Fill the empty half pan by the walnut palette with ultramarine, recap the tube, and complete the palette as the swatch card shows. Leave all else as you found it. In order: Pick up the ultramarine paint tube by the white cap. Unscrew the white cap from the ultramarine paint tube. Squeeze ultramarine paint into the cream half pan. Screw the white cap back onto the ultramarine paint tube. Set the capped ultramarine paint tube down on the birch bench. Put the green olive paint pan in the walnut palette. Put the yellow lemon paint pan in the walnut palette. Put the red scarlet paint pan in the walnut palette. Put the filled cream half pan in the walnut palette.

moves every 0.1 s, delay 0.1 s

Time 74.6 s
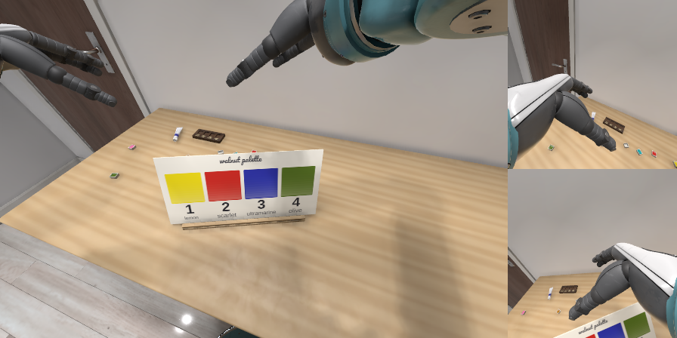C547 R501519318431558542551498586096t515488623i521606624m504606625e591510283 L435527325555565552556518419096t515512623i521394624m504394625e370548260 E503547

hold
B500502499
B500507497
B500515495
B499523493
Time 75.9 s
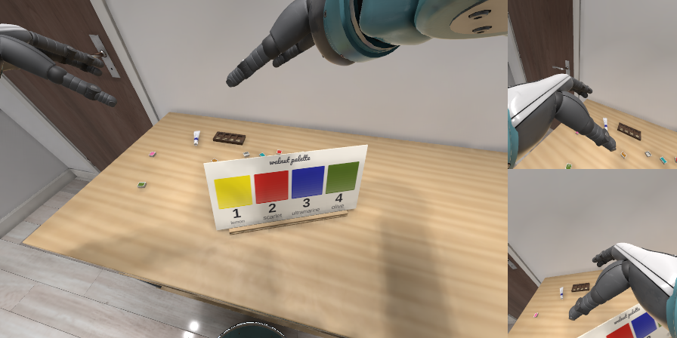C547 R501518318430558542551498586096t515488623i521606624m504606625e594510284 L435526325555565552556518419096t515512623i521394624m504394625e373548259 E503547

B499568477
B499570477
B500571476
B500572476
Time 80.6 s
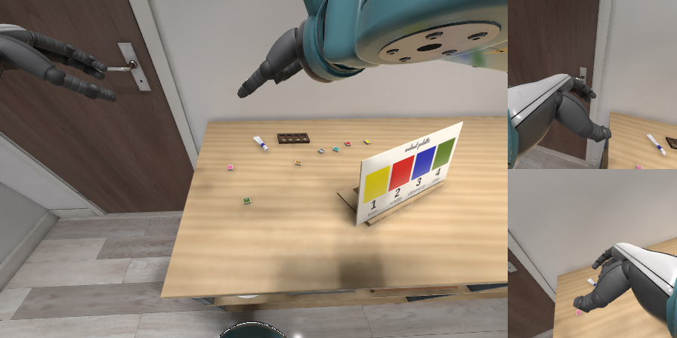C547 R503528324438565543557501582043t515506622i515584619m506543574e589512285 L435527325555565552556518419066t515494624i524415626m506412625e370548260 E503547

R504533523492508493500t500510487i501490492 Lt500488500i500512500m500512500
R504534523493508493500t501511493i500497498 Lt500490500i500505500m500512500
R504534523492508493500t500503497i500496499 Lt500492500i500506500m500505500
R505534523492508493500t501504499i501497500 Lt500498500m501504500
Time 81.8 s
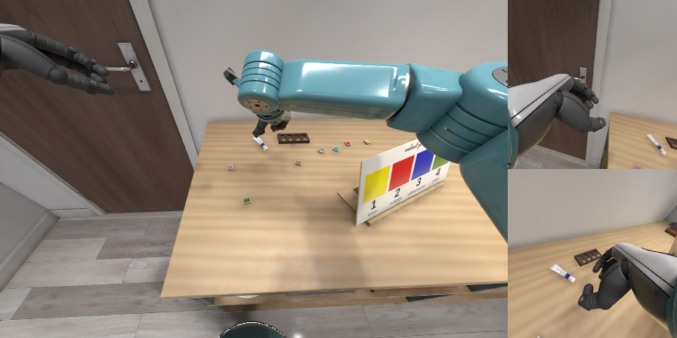C547 R510574354478594527584504553016t517525606i517567607m506544573e565528296 L435527325555565552556518419032t515477624i524430625m507430625e371548260 E503547

R504532521494507493500m500500501
R504526517495506495500
R503521513496505496500
R502514509497504497500
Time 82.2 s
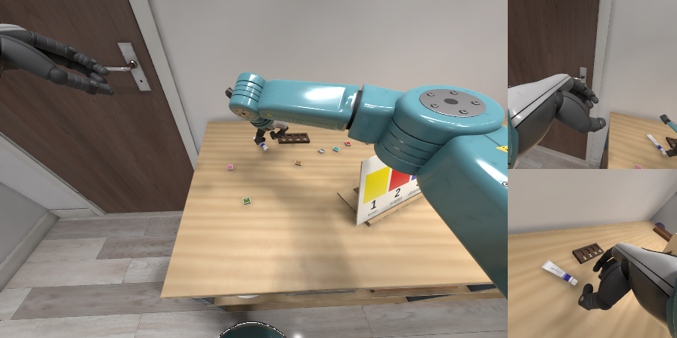C547 R513586361488597520589501545019t517524607i517570608m506544574e554534297 L435527325555565552556518419033t515477624i524429625m507430625e370548260 E503547

R501509506498502498500
hold
R500501501
hold
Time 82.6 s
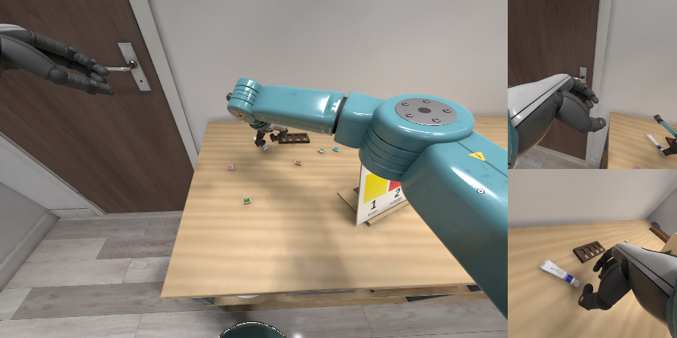C547 R513589362490598519590500544019t517524607i517570608m506544574e551535296 L435527325555565552556518419033t515477624i524429625m507430625e370548260 E503547

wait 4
R499504501t501505500i501495500
R499509503500501499500
R498516505i501495500e491514499
R497520506e490519499
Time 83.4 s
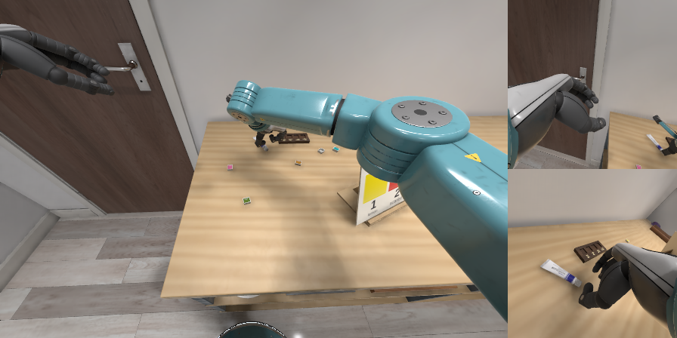C547 R513591363491598519590500543013t517527607i518566608m506544574e549538296 L435527325555565552556518419033t515477624i524429625m507430625e370548260 E503547

R497521505t500501500e490520498
R498517504t500499499i500498499
R498512503t500503498i501494498m500500498
R499508502t500500499i500499500m500500501
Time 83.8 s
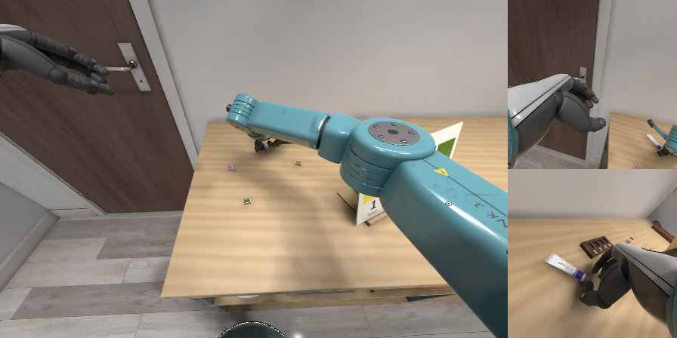C547 R512598365491598518590500543011t518529606i518565607m506544574e546544296 L435527326555565552556518419033t515477624i524429625m507430625e370548260 E503547

Rt500504499i500497499m500500499
Rt500499501i499503501m500500501
Rt500501501i500498501
Rt500503501i500496501
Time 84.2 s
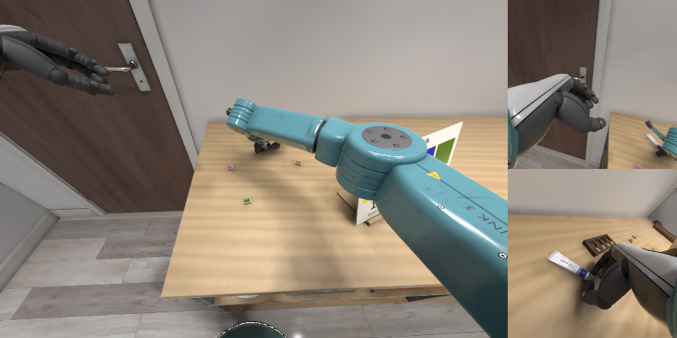C547 R511600366491598519590500543008t518531606i518563607m506543574e545545295 L435527326555565552556518419033t515477624i524429625m507430625e370548260 E503547

hold
Rt500504500i500495500
Rt500504500i501495500
Rt500502499i500497499
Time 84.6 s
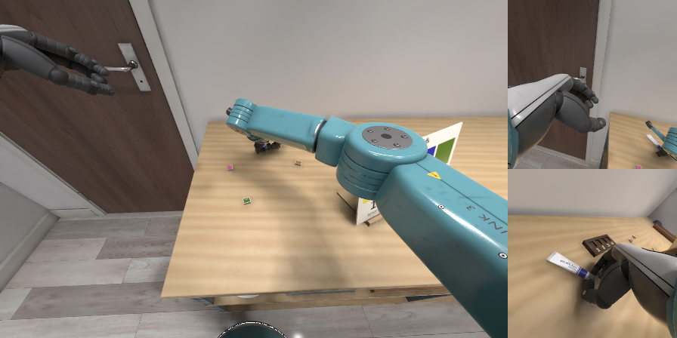C547 R511600366491598519590500543003t518533607i518559608m506543574e545545295 L435527326555565552556518419033t515477624i524429625m507430625e370548260 E503547

Rt501508496i502492495m500500498
Rt502513492i503487491m500500497
Rt502514491i503486490m500500497
Rt501516491i503485490m500500497
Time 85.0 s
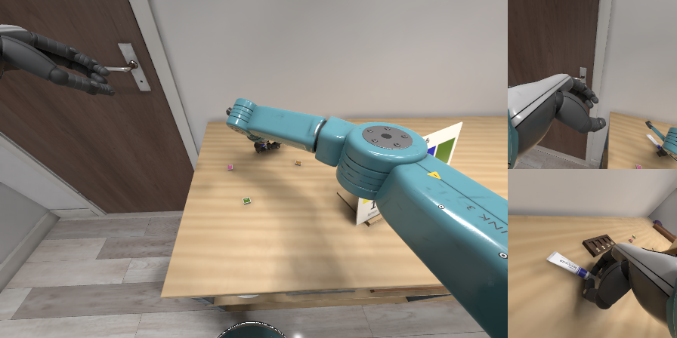C547 R511600366491598519590500543001t518535606i518557608m506544572e545545295 L435527326555565552556518419033t515477624i524429625m507430625e370548260 E503547

Rt501516491m500500497
Ri503484490m500500497
Rm500500497
L500499500
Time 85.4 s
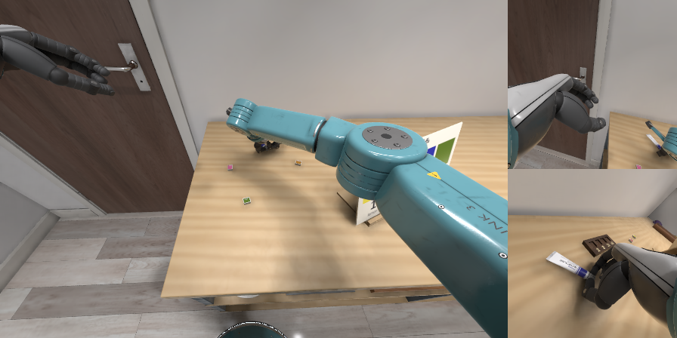C547 R511600366491598519590500543001t518535606i519557608m506544568e545545295 L435527326555565552556518419033t515477624i524429625m507430625e370548260 E503547

Rm500500497 L501495500
R500499500 L502488501501501500500
R500498500m500500497 L503476502501502500500
R500496500 L505465502502503500500
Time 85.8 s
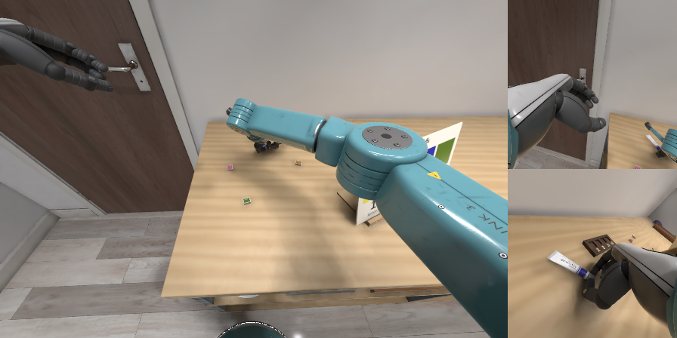C547 R511600366491598519590500543001t518535606i518557608m506544565e545545295 L436523326556564552555518419033t515477624i524429625m507430625e372547264 E503547

R500494500 L508456502504504500500
R500492500m500501499 L510450503506506500500
R500490500 L511449503508508500500
R500487499 L513452503510510500500
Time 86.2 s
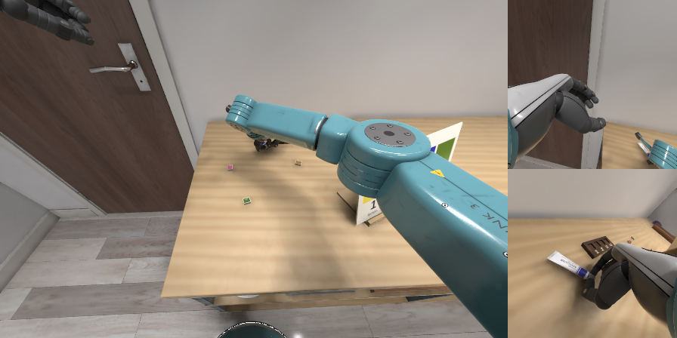C547 R511597366491598519590500543001t518535606i518557608m506544563e545543296 L439504327560561552549524416033t515477624i524429625m507430625e380538276 E503547

R500484499 L515456503512511500500
R501483498501498500500 L516461503513512499500
R501482496501497500500 L516466504514513499500
R501480495502496500500 L515470504514513499500
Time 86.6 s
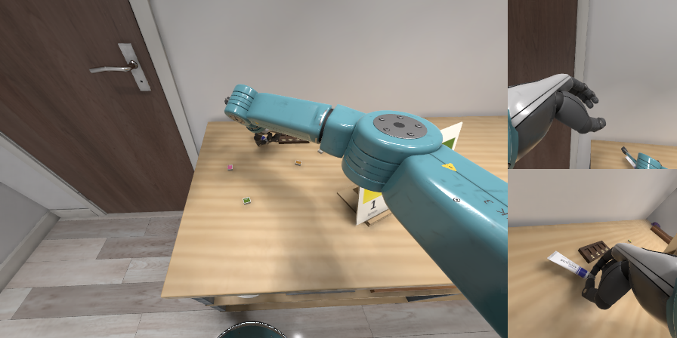C547 R512591365491598519590499544001t518535606i518557608m506545563e549539296 L446485328569552550534538414033t515477624i524429625m507430625e386534282 E503547

R501479494502494501500 L515474503514513499500
R502478493502493501500 L516478503514513499500
R503478491502492501500 L516482503514514498500
R503478490503492501500 L515485503514514498500
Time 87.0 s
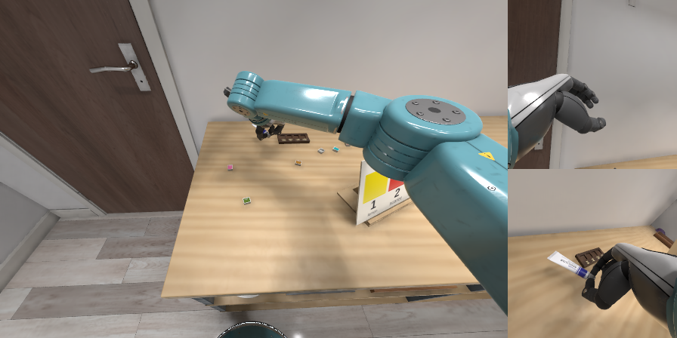C547 R512582362488597522585498552001t518535606i518557608m506545563e557534297 L453474329579542546518555418033t515477624i524429625m507430625e390536286 E503547

R503478489503491501500 L515487503514513498500
R503478488503491500500 L516489503514513498500
R503478488503491500500 L516491503514513498500
R503477488503491500500 L515493503514513498500
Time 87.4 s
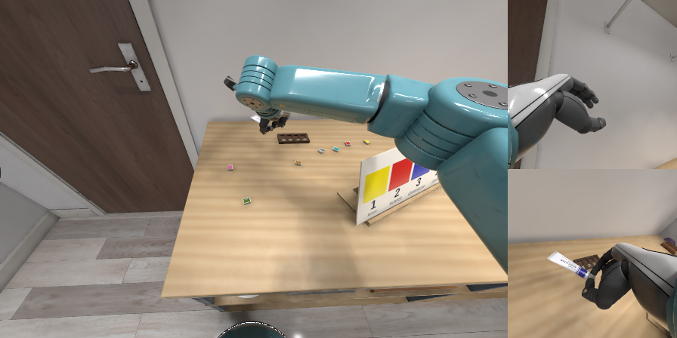C547 R513573358485596525579496561001t518535606i518557608m506545563e565530296 L459469330587533538506568427033t515477624i524429625m507430625e394540289 E503547

R503477487503491501500 L516494503514513498500
R503477487503491501500 L516496503514513498500
R503477486503491500500 L516498503514513498500
R503476486503491500500 L516500503514513498500
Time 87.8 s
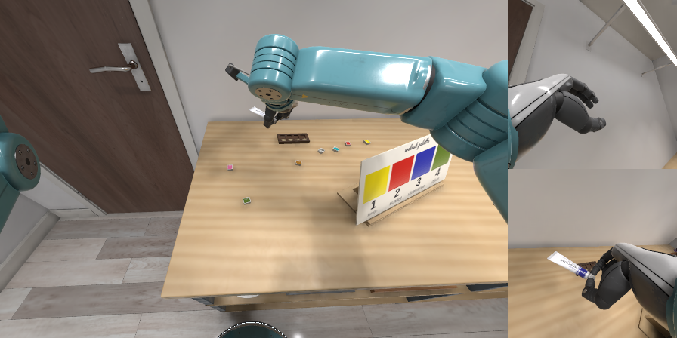C547 R514564353481594527570494571001t518535606i518557608m506545563e573525294 L466466331594524526495582443033t515477624i524429625m507430625e401545294 E503547

R504476485503491500500 L516502503514512498500
R504477485503491500500e516493494 L516504503514512498500
R504477485503491499500 L516507503514512498500
R504477485503492499500 L516509503514512498500
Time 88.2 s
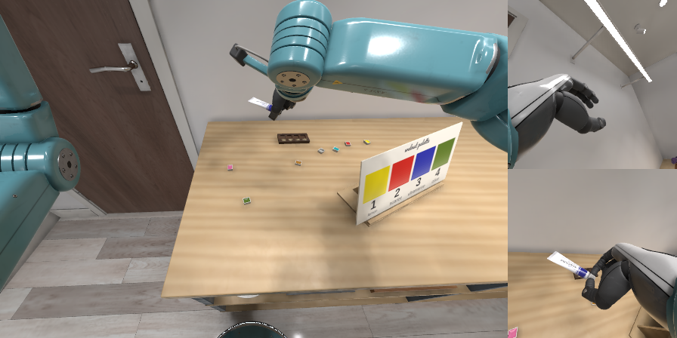C547 R515552346477593529559489580001t518535606i518557608m506545563e582520291 L474467331598516511489593465033t515477624i524429625m507430625e415551299 E503547

R504477484503492499500 L517512502515512498500
R504477483503492500500 L516515502515512498500
R504478483503492499500 L516519503515512498500e523507503
R504478483503492499500 L516523502515512498500e514506501
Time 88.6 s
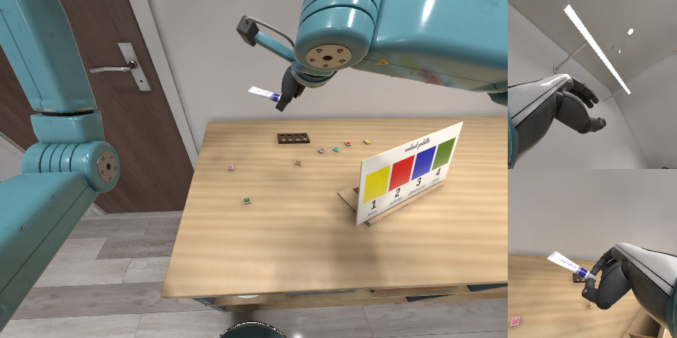C547 R517542339474592531548484586001t518535606i518557608m506545563e588515287 L481472331599512496488598488033t515477624i524429625m507430625e427554301 E503547

R504478482503493499500 L516529501515511498500e510507500
R504478482503493499500 L515534502515510498500e509509499
R504480483502493498500 L513541501514510498500e512512498
R504481484502494499500 L511547500512509499500
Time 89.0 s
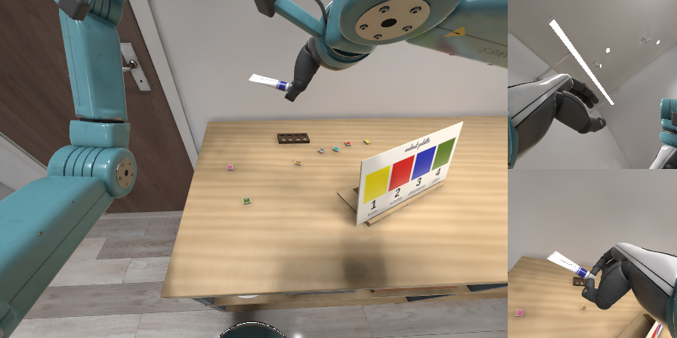C547 R519533331473591533538479590001t518535606i518557608m506545563e593512283 L487485332598511483491599511033t515477624i524429625m507430625e432559301 E503547

R503484485502495499500 L508550499510507499500
R503486487502496499500 L505552499508505500500
R502489490501496499500 L503548499505504500500
R502492492501497499500 L501541499503503500500
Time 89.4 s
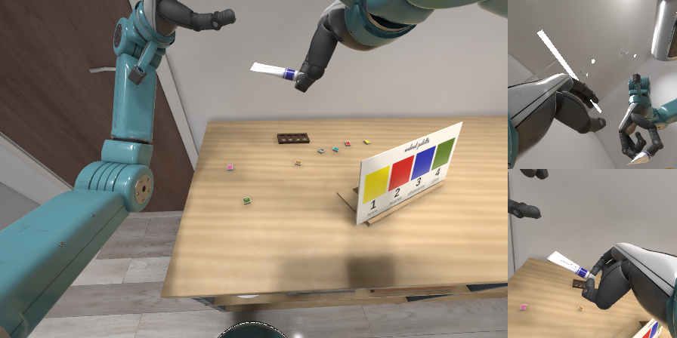C547 R520526325472590533532476592001t518535606i518557608m506545563e596509280 L490507331596512475495597525033t515477624i524429625m507430625e436569298 E503547

R501494495 L501529499
R501496497 L500518499501501501500
L500509500
R500500499
